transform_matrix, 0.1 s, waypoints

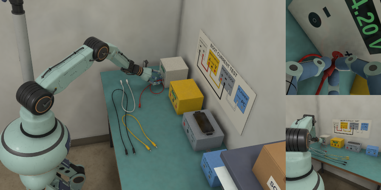R 670 391 48, 85 0 -53, 26 -87 42, 10, tips 0 -12 146, 10 6 144, -12 7 146. Base. Camera 220 -968 1119, 19 74 -65, 97 -23 2
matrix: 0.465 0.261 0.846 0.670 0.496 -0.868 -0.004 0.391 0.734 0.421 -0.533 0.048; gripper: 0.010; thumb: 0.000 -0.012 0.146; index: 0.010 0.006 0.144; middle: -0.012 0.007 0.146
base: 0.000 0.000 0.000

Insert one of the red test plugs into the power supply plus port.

matrix: 0.464 0.261 0.846 0.673 0.496 -0.868 -0.004 0.391 0.734 0.422 -0.532 0.048; gripper: 0.000; thumb: 0.000 -0.003 0.141; index: 0.004 0.002 0.140; middle: 0.000 -0.002 0.140
